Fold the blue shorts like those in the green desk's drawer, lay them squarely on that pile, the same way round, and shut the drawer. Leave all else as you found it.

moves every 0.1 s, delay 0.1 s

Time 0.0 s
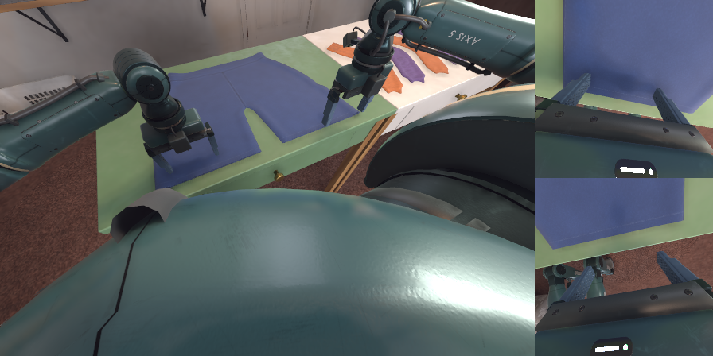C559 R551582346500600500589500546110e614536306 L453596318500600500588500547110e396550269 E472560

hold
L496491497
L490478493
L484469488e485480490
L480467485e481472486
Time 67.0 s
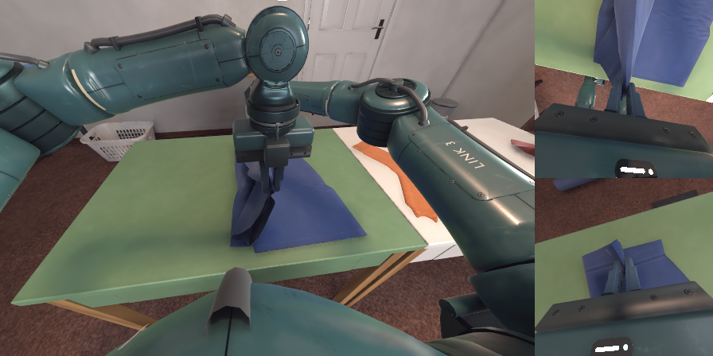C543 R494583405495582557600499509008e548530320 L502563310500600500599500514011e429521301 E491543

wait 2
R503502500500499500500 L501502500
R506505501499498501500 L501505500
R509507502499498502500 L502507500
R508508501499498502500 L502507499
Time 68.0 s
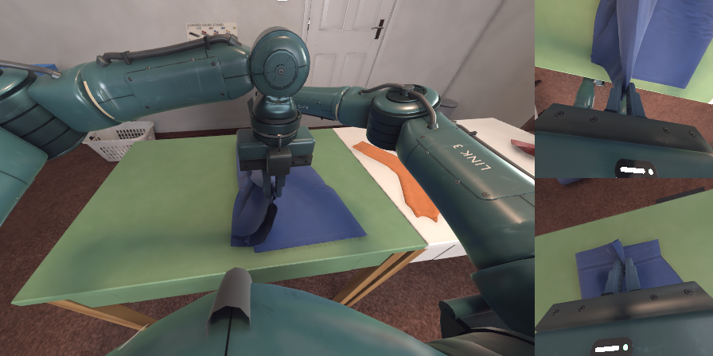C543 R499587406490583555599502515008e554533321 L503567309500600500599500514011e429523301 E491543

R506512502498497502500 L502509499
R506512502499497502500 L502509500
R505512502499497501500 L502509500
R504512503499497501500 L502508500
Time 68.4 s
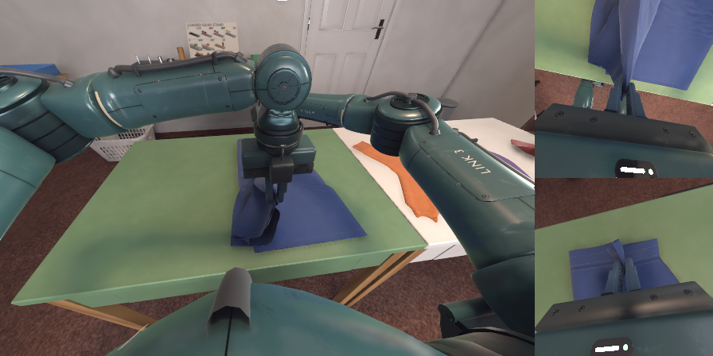C543 R502592407485584552598505519008e557536321 L504571309500600500599500514011e430525302 E491543

R502512503499497501500 L502508500500499499500
R502512502 L502508500
R502511502500498500500 L502507500
R501509502500498501500 L502506500
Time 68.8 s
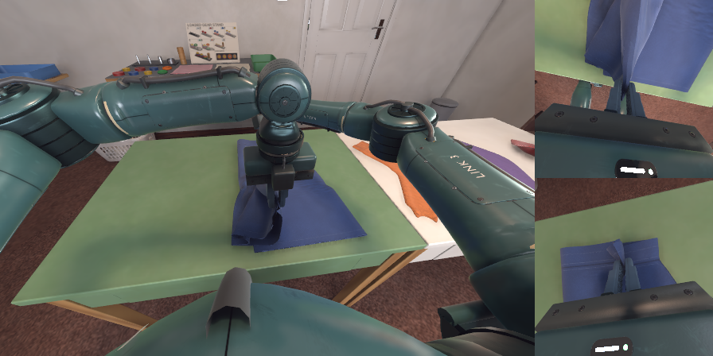C543 R503597408482584551597507523008e558540321 L505574309500600500599500515011e430527302 E491543

R501506502
R501503501
hold
hold
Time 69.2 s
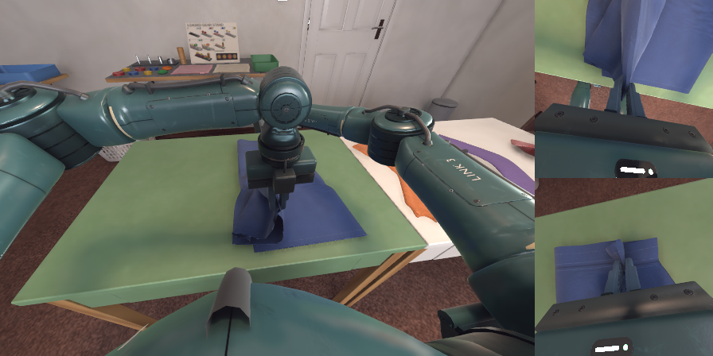C543 R503600409481584550597508524008e558542321 L505576309500600500599500515011e431528303 E491543

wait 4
R502501501500500500503
R504501501500500499513
R505500501
R505499501500500500512
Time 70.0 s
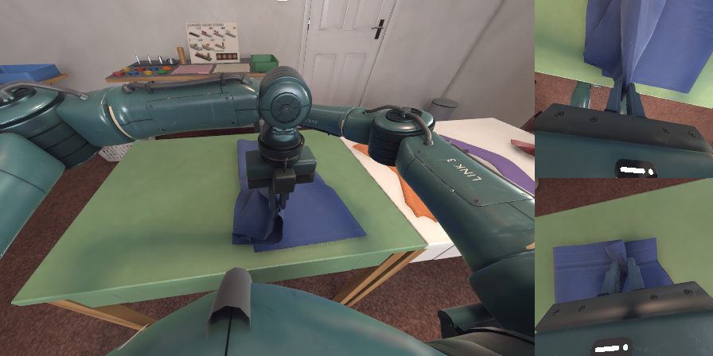C543 R504600409481584550597507524020e558542321 L505576309500600500599500515011e431528302 E491543

R505499501
R504500501499500500513
R504500501
R505500501500500500512
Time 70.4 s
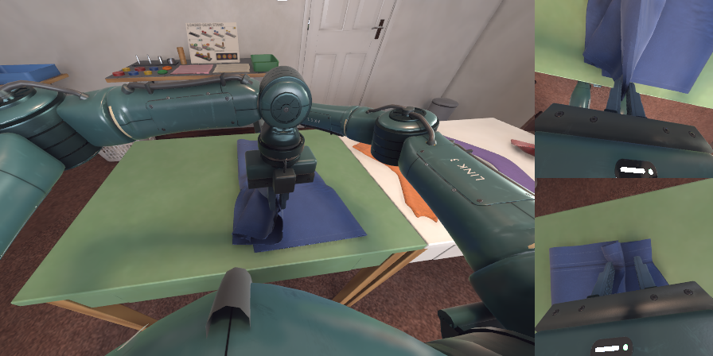C543 R506600409481585550597507524040e559541321 L505576309500600500599500515011e431528302 E491543

R505500501
R505499501
hold
hold
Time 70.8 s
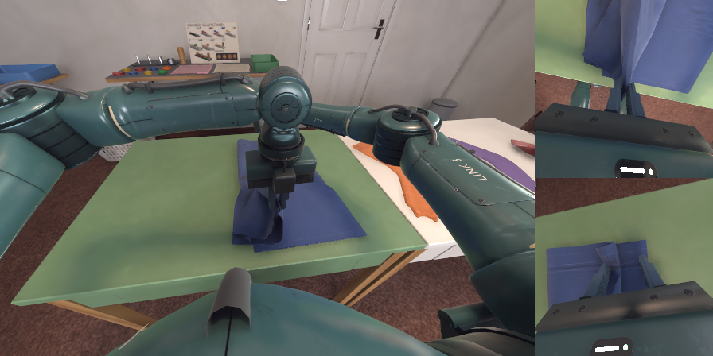C543 R508600410481585550597507524052e561541321 L505576309500600500599500515011e431528302 E491543

hold
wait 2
R505501501
R510501501
R513501502
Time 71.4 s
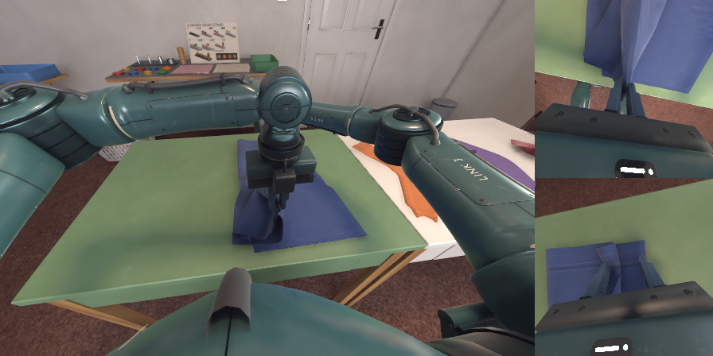C543 R509599410481585550597507524052e561541321 L505576309500600500599500515011e431528302 E491543

R514501502
R515501503
R516501503
R516501503
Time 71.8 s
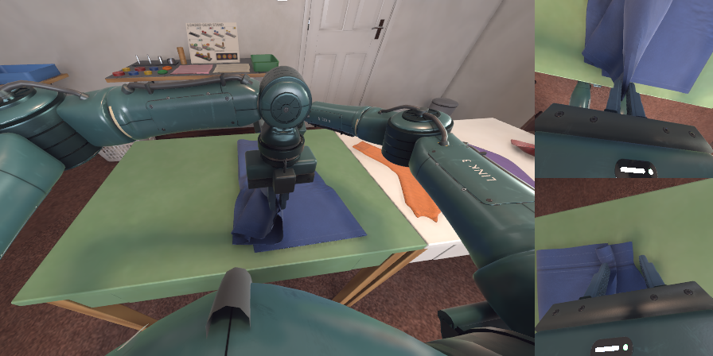C543 R515600411481585550597507525052e565542321 L505576309500600500599500515011e431528302 E491543

R515500502
R515498501
R514495501
R512492500
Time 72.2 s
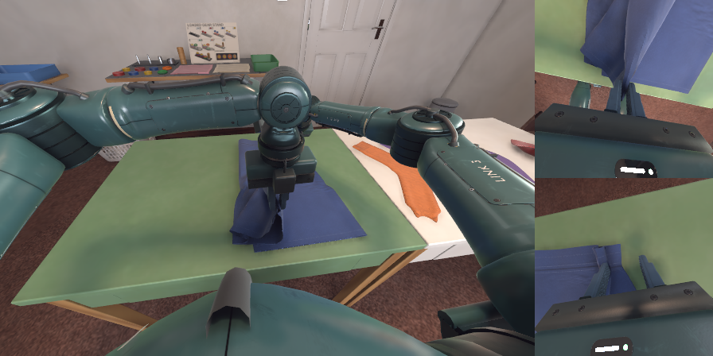C543 R521600411481585550597507524052e569542320 L505576309500600500599500515011e431528302 E491543

R511490500
R509490500
R508491499
R504494499
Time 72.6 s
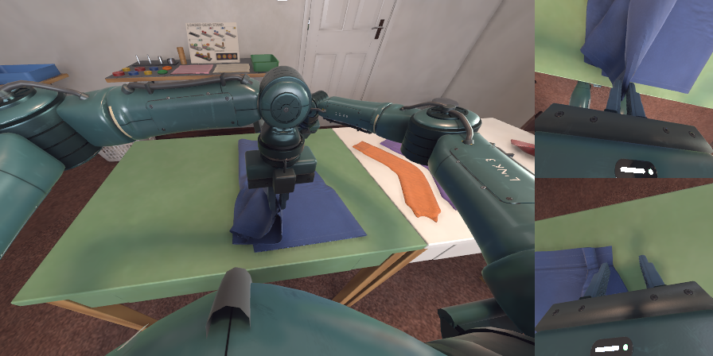C543 R526596411481585550597507524052e573540319 L505576309500600500599500515011e431528302 E491543

hold
hold
hold
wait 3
R510491496499503498500
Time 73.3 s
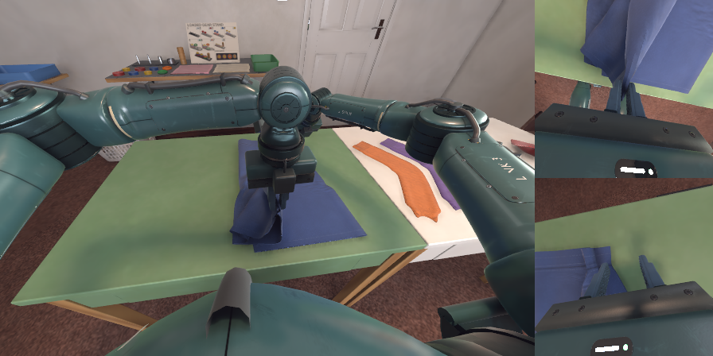C543 R527594411481585550597507524052e574539319 L505576309500600500599500515011e431528302 E491543

R521480491498506497503
R528473487497508496500
R530474484497509496500
R531477480496509496500
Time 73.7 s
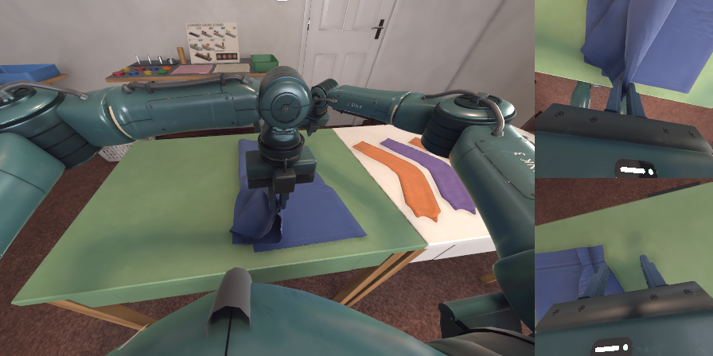C543 R534588408488586549598504517055e580534317 L505576309500600500599500515011e431528303 E491543

R532480475495509497500
R531484470493507498500
R531486467492504499503
R530489463491503499500e529488480
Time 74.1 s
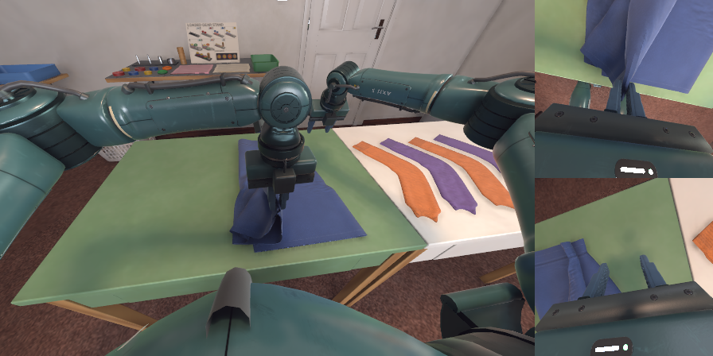C543 R547579398497590544600500505055e591527312 L505576309501600500599500515011e431528302 E491543

R528490461491503500504
R526492460492503500500
R524495460493503500500
R521497462493502500500
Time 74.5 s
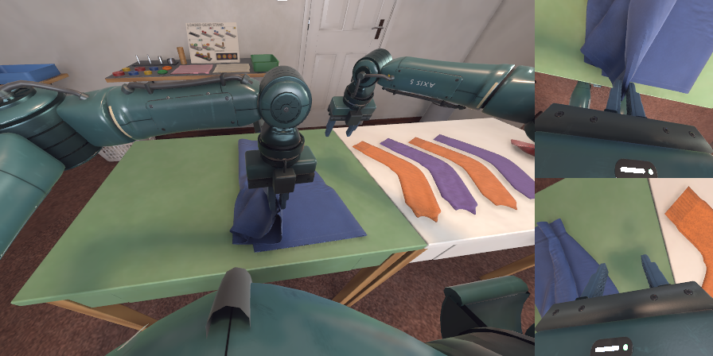C543 R559574382500594534600500501060e603524303 L505576309501600500599500515011e431528302 E491543

R517498467494502500500
R509499480496501500500
R503501492
R500501499
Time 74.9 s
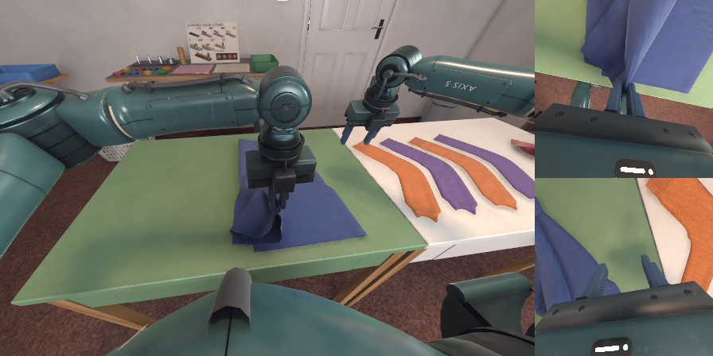C543 R566573369500596527600500498060e612524295 L505576309500600500599500515011e430528303 E491543

hold
hold
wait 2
B500497500
B500490500
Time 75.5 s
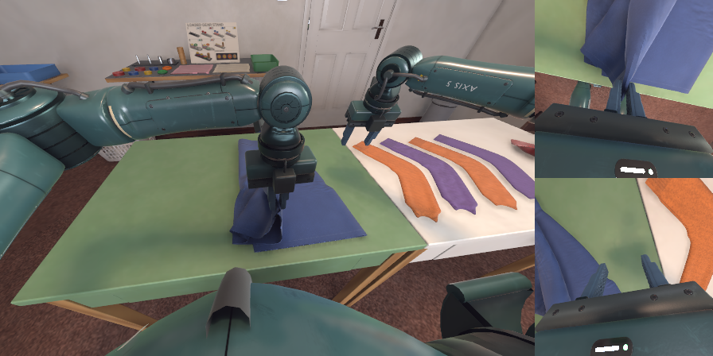C543 R566574368501597526600500498060e612524295 L505576309500600500599500515011e431528302 E491543

B500482500
B500476500
B500471500
B500468500
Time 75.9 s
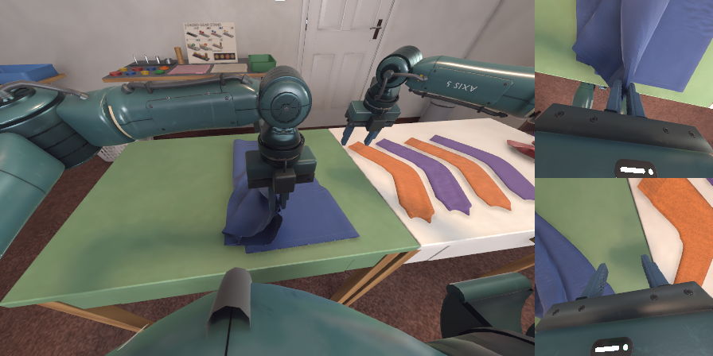C543 R566574368501597526600500498060e612524295 L505576309501600500599499515011e431528302 E491543

B500466500
B500466500
B500467500
B500470500
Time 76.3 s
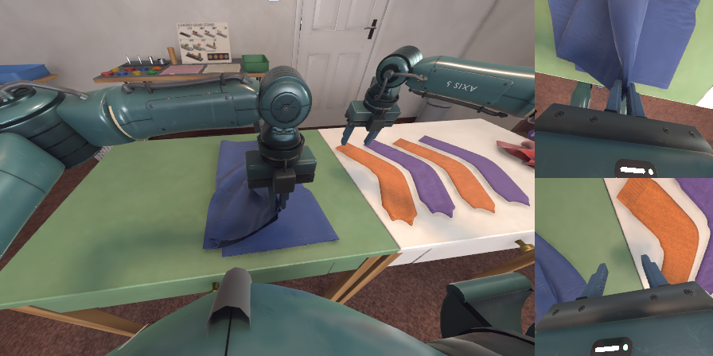C543 R566574368500597526600500498060e612524295 L505576309500600500599500515011e431528302 E491543

B500476500
B500482500
B500489500
hold
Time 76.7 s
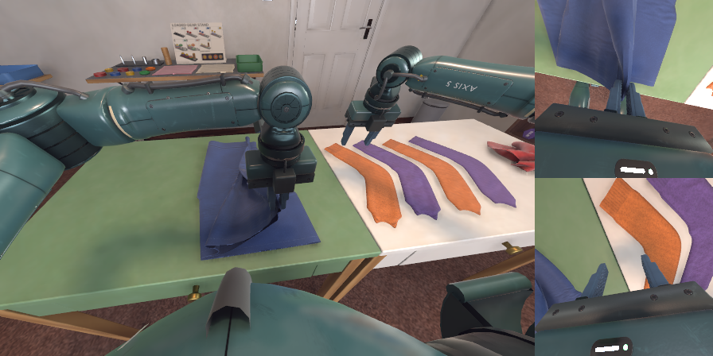C543 R566574368500597526600500498060e612524295 L505576309500600500599500515011e430528302 E491543

hold
B500500500
hold
hold
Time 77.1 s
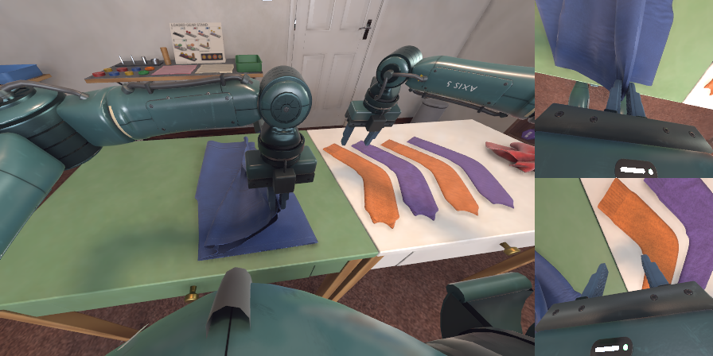C543 R566574368501597526600500498060e612524295 L505576309501600500599500515011e431528302 E491543

hold
hold
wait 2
L501501500
L503506500500499503500
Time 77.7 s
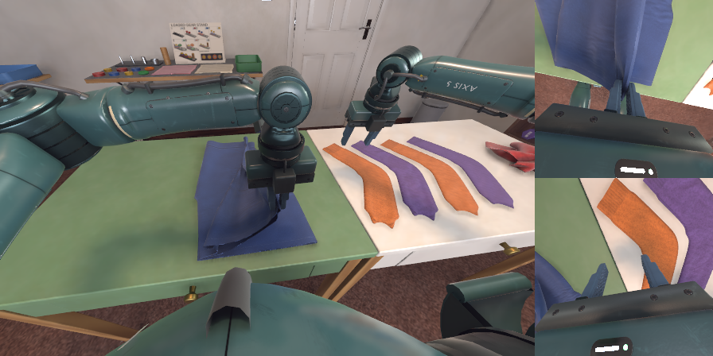C543 R566574368500597526600500498060e612524295 L505576309500600500599500515011e431528302 E491543

L506512499499499506500
L508516499499499508500
L509518499499498508500
L509520498499498509500
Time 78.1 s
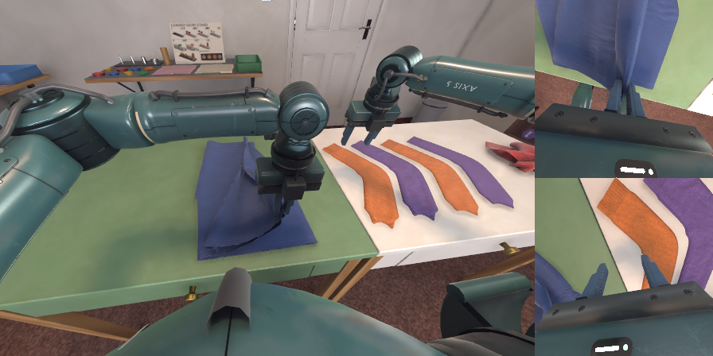C543 R566574368501597526600500498060e612524295 L508581309492600498598508516011e436529303 E491543

L509522498499498509500
L508523498498499510500
L508523498498499510500
L507522498498499510500
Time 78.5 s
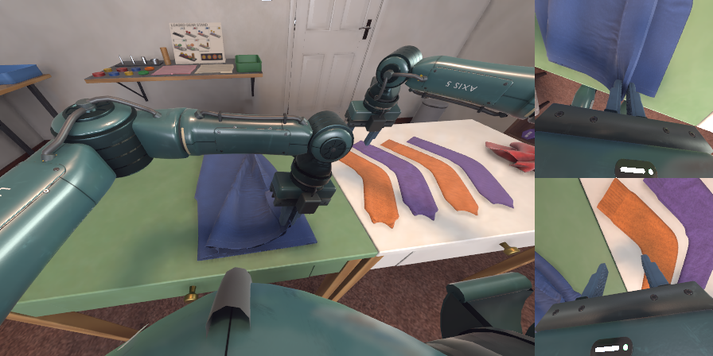C543 R566574368501597526600500498060e612524295 L512590308478597495596523518011e447532304 E491543

L506520498499499509500
L505518498499500508500
L504516498499500506500
L502509499499500504500
